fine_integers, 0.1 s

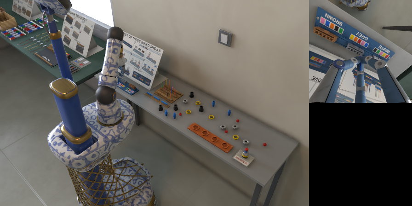R 427 335 860, 0 0 -100, 2 100 0, 0, tips 0 -7 146, 6 3 146, -7 4 146. Base. Camera -623 -1099 2099, 52 55 -66, 70 -72 -4
42739,33470,85978,-249,-31400,-9,0,0,-704,14579,583,295,14609,-736,367,14590,0,0,0

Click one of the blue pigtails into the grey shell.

42757,33385,85550,-251,-31400,-11,0,0,-78,14261,-420,-205,14050,317,-150,13947,1,2,0
